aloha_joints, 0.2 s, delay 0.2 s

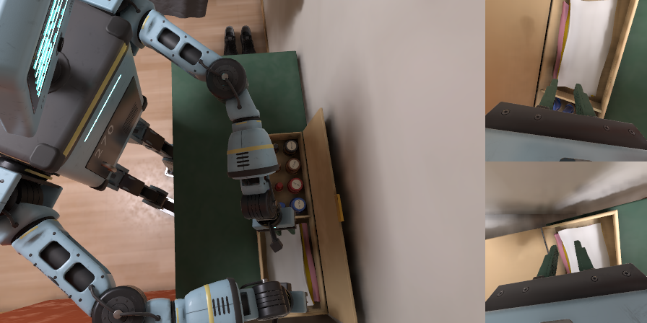R joints 98 26 -101 54 -103 53 -78, 711 -264 123, 46 -2 -89, -82 -39 -42, 32. L joints 100 -8 -108 53 70 -56 3, 624 -86 120, 49 -10 -87, -83 -37 -42, 32. Torso joints 491. Base. Camera 517 -168 1039, -9 25 -96, 94 35 0
[1.745, -0.135, -1.879, 0.932, 1.226, -0.985, 0.051, 0.29, 1.716, 0.458, -1.756, 0.940, -1.795, 0.929, -1.358, 0.29, 0.491, 0.000, 0.000, 0.000]

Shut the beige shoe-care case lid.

[1.770, -0.120, -1.837, 0.961, 1.275, -1.030, 0.029, 0.32, 1.753, 0.474, -1.753, 0.970, -1.768, 1.009, -1.373, 0.32, 0.491, 0.000, 0.000, 0.000]
